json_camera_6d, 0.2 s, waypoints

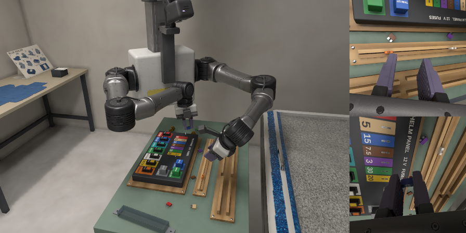R 61 41 1197, 15 90 40, 98 -18 4, 18. L 140 140 1004, -44 50 75, 44 -61 66, 33. Base. Camera 705, -2 -90 -44
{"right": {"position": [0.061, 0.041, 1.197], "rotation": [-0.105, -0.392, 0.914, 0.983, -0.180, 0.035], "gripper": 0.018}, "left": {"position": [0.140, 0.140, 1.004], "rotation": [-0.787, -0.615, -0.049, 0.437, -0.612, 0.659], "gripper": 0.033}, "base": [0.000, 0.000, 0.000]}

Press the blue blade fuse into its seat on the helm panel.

{"right": {"position": [0.035, 0.097, 1.256], "rotation": [0.243, -0.431, 0.869, 0.970, 0.086, -0.229], "gripper": 0.000}, "left": {"position": [0.056, 0.253, 0.923], "rotation": [-0.986, -0.107, 0.128, 0.164, -0.473, 0.865], "gripper": 0.033}, "base": [0.000, 0.000, 0.000]}
